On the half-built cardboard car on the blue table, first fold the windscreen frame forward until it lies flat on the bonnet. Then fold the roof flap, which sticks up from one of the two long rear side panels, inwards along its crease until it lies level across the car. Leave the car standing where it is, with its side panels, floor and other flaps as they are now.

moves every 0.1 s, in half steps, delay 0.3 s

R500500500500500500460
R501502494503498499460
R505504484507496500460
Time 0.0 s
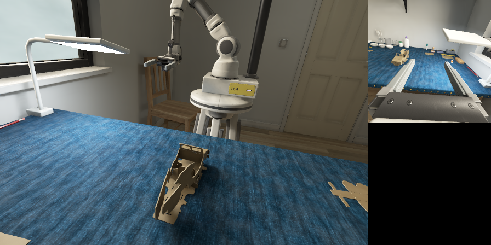C523 R471526460474507404403496525080e496437531

R512506470513492501473
R519510455518488502500
R524514439524484503500
R528516425528480504500
R530516418533478504500
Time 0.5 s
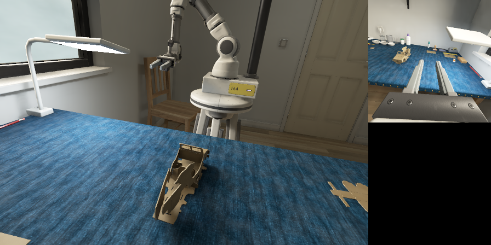C523 R473527455479514403402494520032e498434526

R530518418533478507500
R532518419532476508500
R532518419532476508500
R532516419530474509500
R532516419529474511500
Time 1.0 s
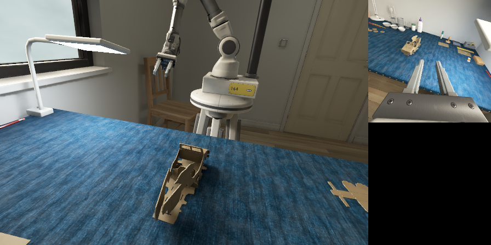C523 R480531436495538408401486500032e505426510

R530516422529472511500
R529516419528472512500
R529516419525470513500
R531516420521468511500
R530514422520466510500
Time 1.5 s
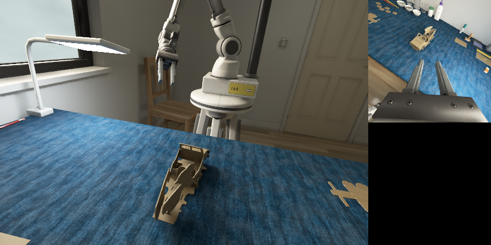C523 R488536414512561422406480471032e511424497

R530514422520466510500
R531516420517464511500
R531516420514464508500
R530516422511462505500
R532514423511462502500
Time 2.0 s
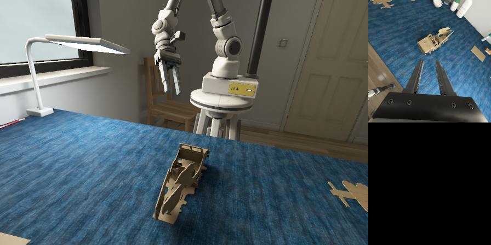C523 R495539397525573437419480445032e510427483

R532516423509460501500
R533518421507460497500
R532520423505462492500
R532524423505462489500
R528526433505466489500
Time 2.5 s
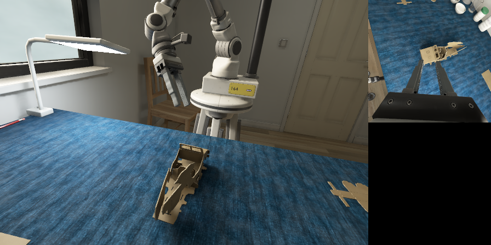C523 R502543378542579454442484420032e508438464

R522530446504470490500
R514526466504480490500
R509524482501486491500
R503516492500492496500
R501510498499496497500
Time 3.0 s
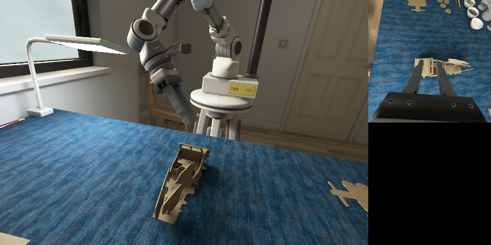C523 R509550363559575472465493407032e503457447

R501504498
hold
hold
R500500500
hold
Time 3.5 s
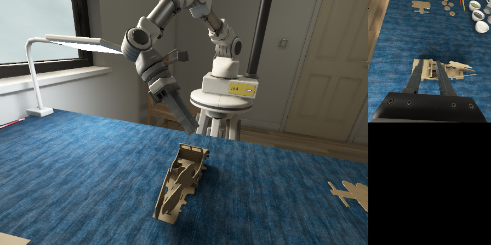C523 R509552362562574473468493406032e502461445

hold
R501510494
R502520489
R500532488
R499536494
R499540497
R499538497
R498532496
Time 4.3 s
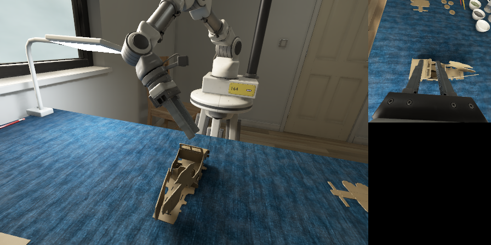C523 R509556361562574474468493406032e502465443

R498526499
R500516500
R501510503500500500490
R501504503497500501500
R501502506494500501483
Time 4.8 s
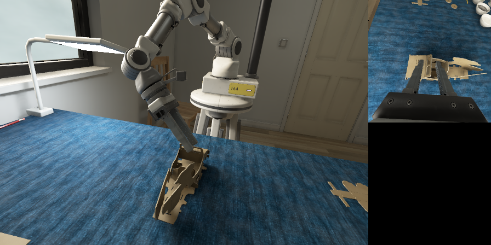C523 R509564360562574473468493406032e501470442

R503500507488500504500
R504500509481500507494
R504500509472500511495e476468539
R502500508469500511497e469474546
R500498507465500511500
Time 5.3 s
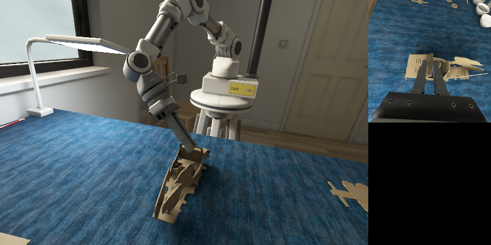C523 R509565361560574470468488406009e499467444

R501500506464500513505
R501500506461500513500
R503498507464500513500
R502494508473500509500
R504486509485498505504
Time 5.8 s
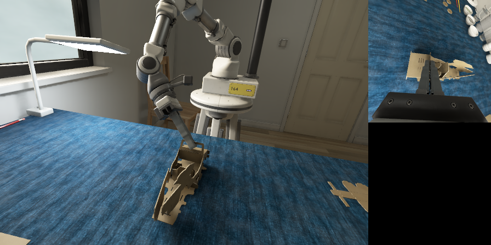C523 R510565363553568450470459414005e490463457

R506474513498498499500
R505466515509500496500
R504470509524500492500
R500482500533500488491
R498494492539500487500
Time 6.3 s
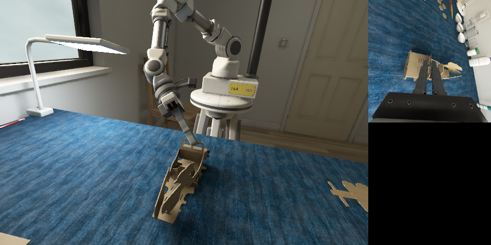C523 R511561366551562440473446420009e486461464

R496500491539500487500
R498508492538500488500
R498512496535500489500
R502514504526500493500
R503516511516500493500
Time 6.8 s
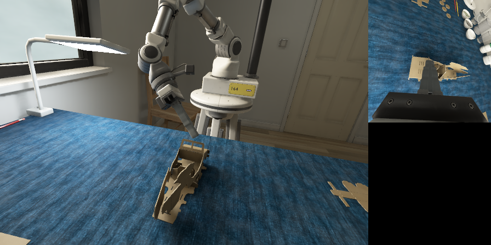C523 R510558365557571459469473409000e497459451

R505518515506500499500
R504522517499500502500
R506524513493500503500
R503526511492500502500
R501526506492500502500
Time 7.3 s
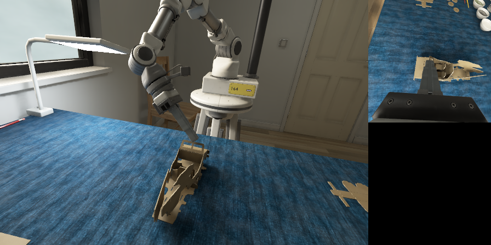C523 R511562367560574471468489406000e499462448

R501518503493500503500
R501512498
hold
R498504499
hold
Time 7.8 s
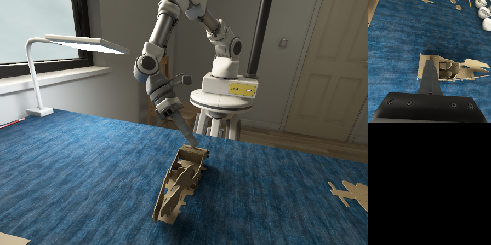C523 R512567369559573467468483407000e497463449

hold
R500496500
R500488500500502500528
R499480497500512496500
R499474494501522491500
R498470492502532489500
R499466487502536489500
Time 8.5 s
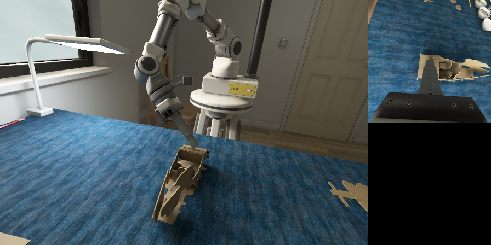C523 R512565368559573465466483407013e497462450

R496468483503540488500
R496468481503542488500
R493472477502542489500
R494472472502542489500
R493478470502542489500
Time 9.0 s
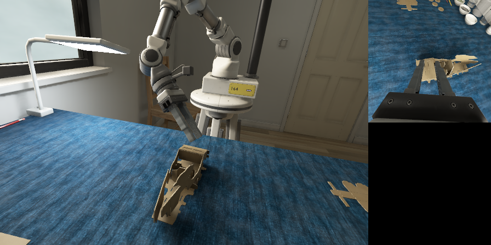C523 R511559366554569451442488420028e497455455

R492480467504542490500
R492484467503542492500
R492486464504542493500
R491490466504542493500
R491492466505542492500
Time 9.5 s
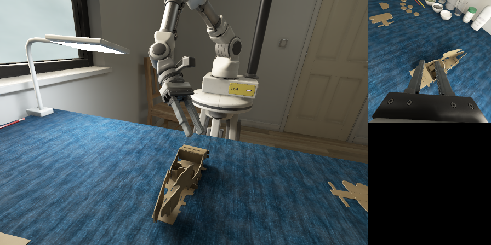C523 R509553359539566436417496445028e499450458

R489496465505542492500
R489498465506542494500e478518505
R492500464508542495500e444548517
R490500468509542494500e434562518
R488498467507542493500e458554502
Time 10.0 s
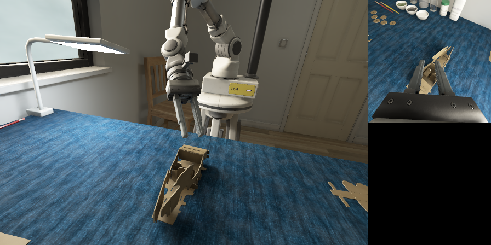C523 R507551350520567428403504477028e498450458

R488498467509542494500e500524477
R490502468510542492500e524508461
R491502469510540492500e532504456
R490506470510542492500e532510456
R493506470511540493500
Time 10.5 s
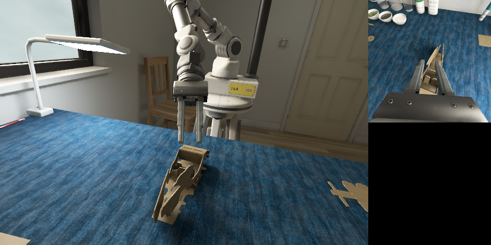C523 R505551342498572431401510512028e492459456

R493506474511534493500
R496504481509526494500
R496502488505516496500
R499500494501508498500
R498500499
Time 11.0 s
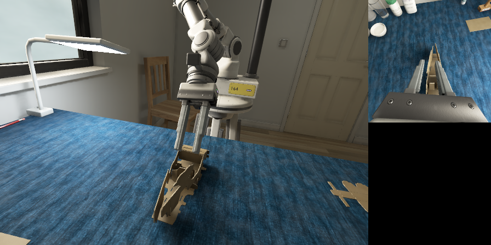C523 R503552336483578440411513543028e499463447

hold
hold
hold
R501508498
R501518498
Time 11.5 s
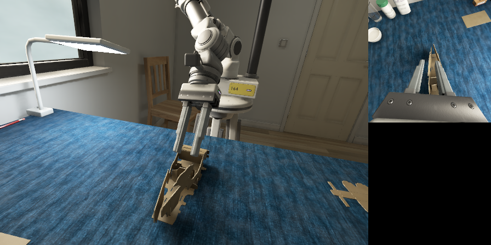C523 R503553335481579442414514548028e500463446

R502530497
R503536495
R504540493
R503540495
R502534497
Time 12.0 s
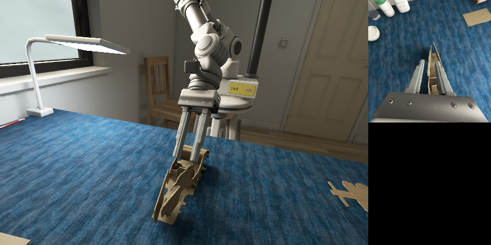C523 R503557334481579442414514548028e500466444

R504526498499500502486
R503518499
R500508500498500499480
R497504501495500492500
R497502501492500486497
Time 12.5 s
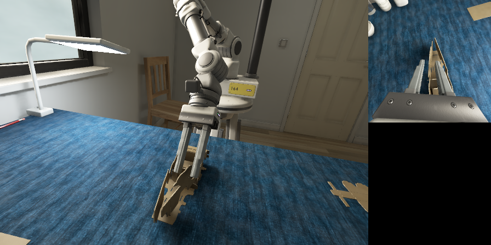C523 R504565333480579442413514548014e501470441

R496502502487498475500
R496502502482498468506
R493502503480498464500
R497500501480498464500e446536542
R496500502480496464500
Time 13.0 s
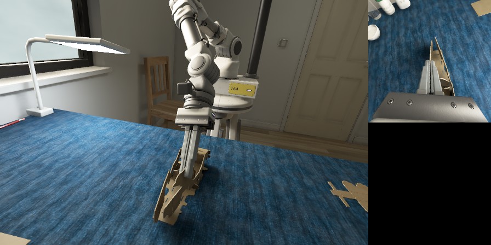C523 R503566333492576436416530546004e495472446

R495498504481498467500e447548543
R492492505486498477500
R489486507e475518525
R485474509501500503500e490490520
R485468512507500511500e501470513
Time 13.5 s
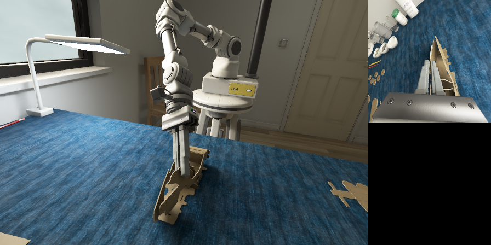C523 R502565334513564425428558538004e483481455

R491470506512500522500e524450492
R502480501517502529495e543442473
R509492496520502536500
R513496494521502539500
R510506492521502539500
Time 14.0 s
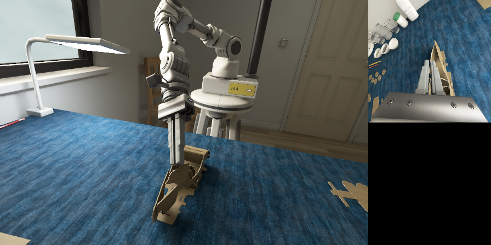C523 R500559336502572430421544542000e486473455

R506510494520504536500
R499514497519504533500
R494516501516502527500
R489520507512502519500
R482522510
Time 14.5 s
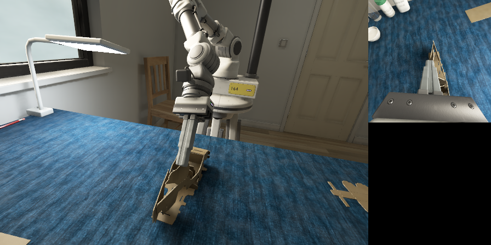C523 R501560334480579442414514548000e499467444

R486522508502500504500
R489522507
R493518503
R496514502
hold
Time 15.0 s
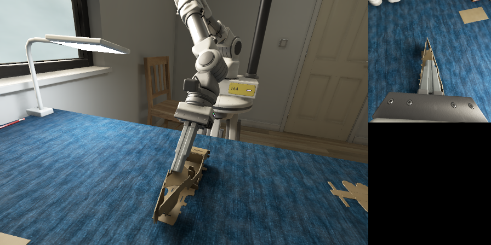C523 R498565336473580446413503549000e502469441

R500502500
hold
hold
R500494500
R502484501
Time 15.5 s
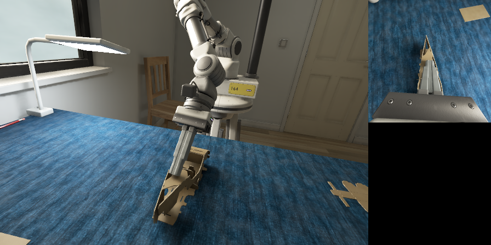C523 R498567336473580446413503549000e501470441

R505466508
R508448517500500500540
R519434538500500500540
R531430557500500500540
R539434574500500500540e507420556
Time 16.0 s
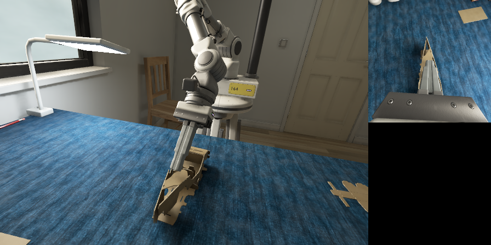C523 R498561338473580446413504549003e501465443

R540442579500500500540e509424557
R534458571501500498534
R527470555
R517484534
R510492518
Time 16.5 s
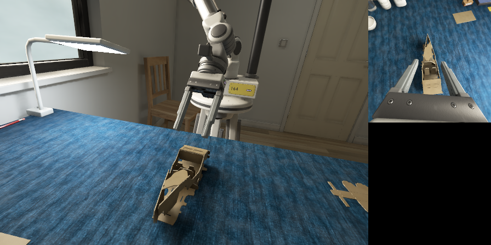C523 R507546354473579446413504549075e504447456

hold
R502500501
hold
hold
hold
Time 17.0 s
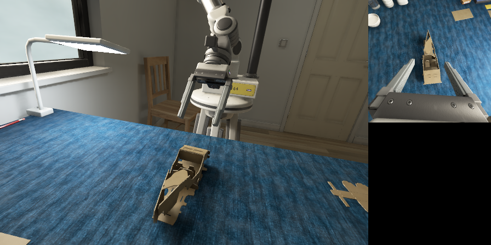C523 R509544359473580446413504549080e505443459

hold
hold
hold
hold
hold
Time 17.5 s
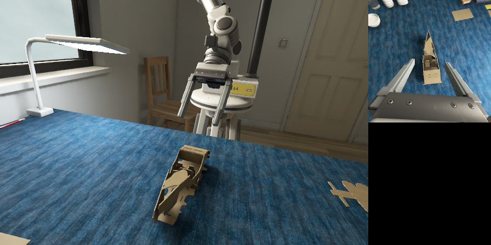C523 R509544358473580446413504549080e505443459

hold
hold
hold
hold
hold
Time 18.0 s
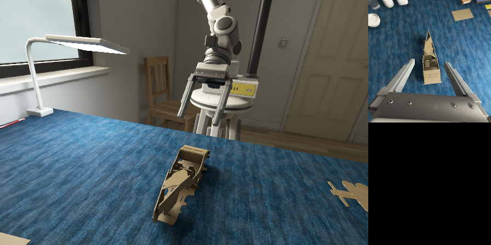C523 R509544358473580446413504549080e505443459

done
